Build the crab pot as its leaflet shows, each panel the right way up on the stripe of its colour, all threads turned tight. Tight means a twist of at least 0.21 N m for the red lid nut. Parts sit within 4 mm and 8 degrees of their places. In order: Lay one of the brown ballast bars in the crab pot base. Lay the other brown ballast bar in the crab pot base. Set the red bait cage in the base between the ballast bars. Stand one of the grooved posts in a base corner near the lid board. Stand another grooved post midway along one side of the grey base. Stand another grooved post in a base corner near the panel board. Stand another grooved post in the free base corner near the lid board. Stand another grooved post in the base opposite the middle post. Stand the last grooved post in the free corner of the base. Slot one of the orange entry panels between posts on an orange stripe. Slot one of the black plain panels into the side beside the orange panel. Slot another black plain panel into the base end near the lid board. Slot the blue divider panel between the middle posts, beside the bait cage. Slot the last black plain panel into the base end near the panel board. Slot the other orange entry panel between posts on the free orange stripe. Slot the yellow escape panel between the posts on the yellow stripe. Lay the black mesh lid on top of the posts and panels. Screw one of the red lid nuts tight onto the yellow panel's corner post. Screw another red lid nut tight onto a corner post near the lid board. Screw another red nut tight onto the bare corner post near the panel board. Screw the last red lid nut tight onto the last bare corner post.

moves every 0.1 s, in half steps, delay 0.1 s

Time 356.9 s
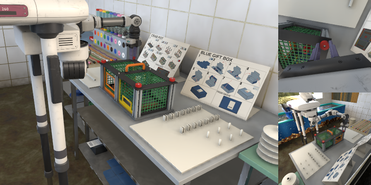C524 R497604621500600500579500561028e414555585

R500498500500616500500
R500498500500614502500
R500498500500614502500
R500498500498616500500
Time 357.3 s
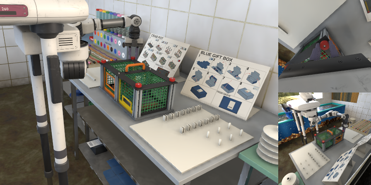C524 R497604621500600501600500492028e414559586

R500498500500616502500
R500498500500616502500
R500498500500616500500
R500498500500614500500e502504502
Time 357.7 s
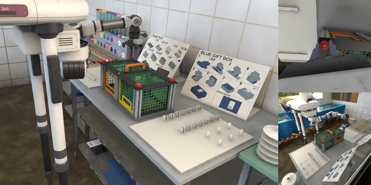C524 R497604621500600500561500421028e415562587

R500498500500614500500e500492498
R500498500500616500500
R500498500500616500500
R500498500498614500500
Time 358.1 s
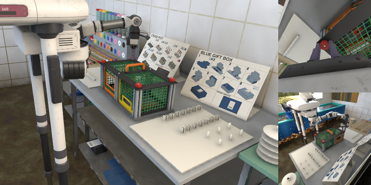C524 R497604621500600501482501402028e415563587

R500498500498614500500e502488498
R500498500500616500500
R500498500500616502500
R500498500500616502500
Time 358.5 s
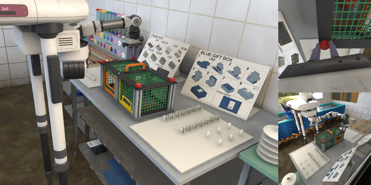C524 R497604621500600500415500447028e415563587

R500498500500614500500e502488498
R500498500500614500500
R500498500500616502500
R500498500500616502500
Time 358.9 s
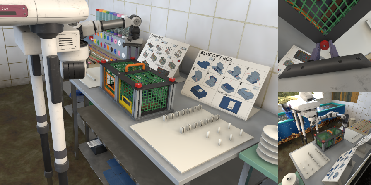C524 R497604621500600500404500527028e415563587

R500498500500614502500
R500498500500608500510
R500498500500570500507
hold
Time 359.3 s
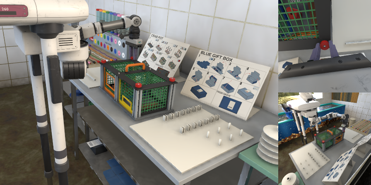C524 R497604621500600500444500583028e415566588

hold
R500500500500492502500
R500500500500450500500
R500500500500404500500
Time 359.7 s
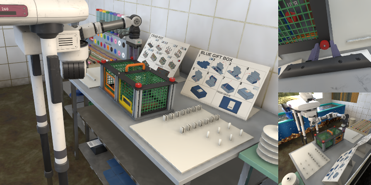C524 R497604621500600500435500576035e415565588

R500500500500382500500
R500500500500378500500
R500500500500376500500e497478494
R500500500500376500500
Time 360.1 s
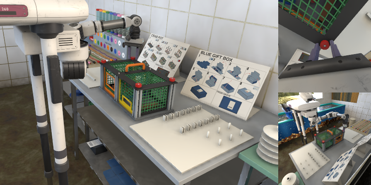C524 R497604621500600500400500498035e415561587

R500500500502376500500
R500500500502376500500
R500500500500376498500
R498500500500376498500
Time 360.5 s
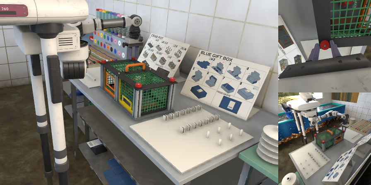C524 R497604621500600500448500414035e415557586

R500500500500376500500
R500498500500376500500
R500498500502378500500
R498500500500378500500e500488496
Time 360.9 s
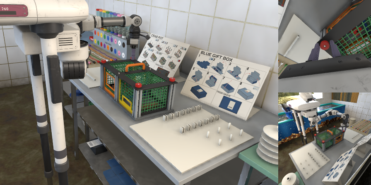C524 R497604621500600500534501406035e415551584

R500500500500376500500e500494498
R500500500500376500500e500496498
R500500500502376500500e498504500
R500500500502376500500
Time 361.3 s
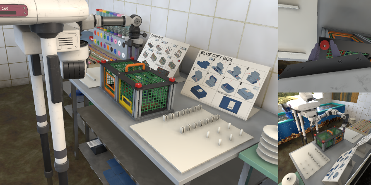C524 R497604621500600500591500458035e415551584

R500500500500376500500e500504502
R500500500500376500500e500504502
R500502500500376500500
R500500500502376500500e500502500
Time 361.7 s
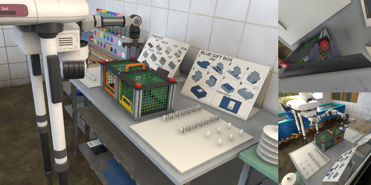C524 R497604621500600500584500555035e415550584

R500498500500376500500
R500500500500376500500
R500500500500376500500
R500500500502386500486e503478492
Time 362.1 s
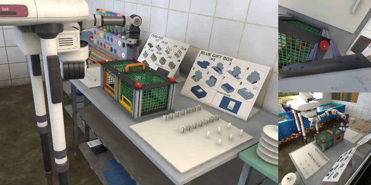C524 R497604621500600500521500598035e415548583

R500500500500426500500
R500500500
hold
hold
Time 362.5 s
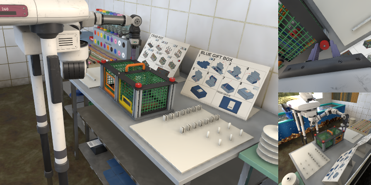C524 R497604621500600500488500599028e416546582

hold
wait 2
R500500500500550500490
R500500500500598500500
R500500500500620500500
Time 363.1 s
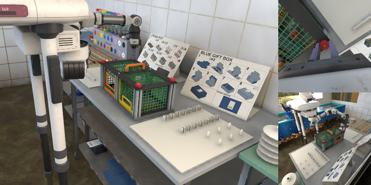C524 R497604621500600500512500599028e415548583

R500500500500622500500
R500500500500624500500
R500500500500624500500
R500500500498624500500
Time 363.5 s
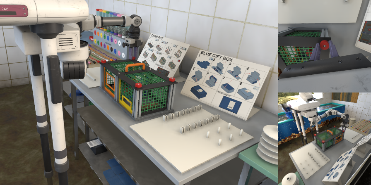C524 R497604621500600501590500544028e414554585

R500500500498624500500
R500500500498624500500
R500500500500624500500
R500500500500624500500
